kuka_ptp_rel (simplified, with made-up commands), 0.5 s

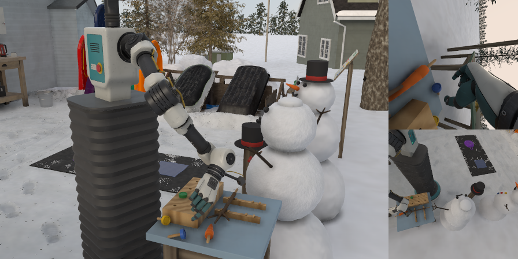R joints -46 58 82 49 -90 116, -68 -602 818, -47 38 -79, -65 -76 2, 32, tips 15 14 124, 16 79 126, 6 43 74, -10 40 66, -21 39 60. Torso joints 460. Base. Camera -805 -1447 1451, 63 72 -28, 75 -66 0

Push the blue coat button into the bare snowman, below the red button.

PTP_REL {A1 1.38, A2 -0.88, A3 -4.21, A4 3.16, A5 0.67, A6 -1.49}
GRIP(32.0)
